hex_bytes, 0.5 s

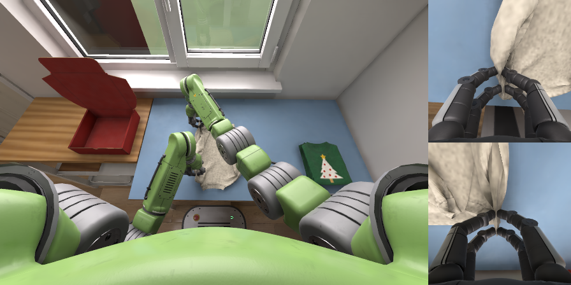R -86 691 482, 0 100 0, -100 0 0, 0, tips 19 -13 145, 18 2 146, -18 1 145, -18 -14 146. L -89 686 220, 5 100 -1, 99 -4 9, 0, tips 18 7 148, 18 -9 148, -18 -1 146, -18 15 145. Base. Head 0 62. Camera 738, 0 88 47, 100 0 0

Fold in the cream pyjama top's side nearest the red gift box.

80371286688E8087FFFFF8008008008008008008008008008008008007CB8F387478080B9A0FFF800800800800800800800800800800800800800800800800800
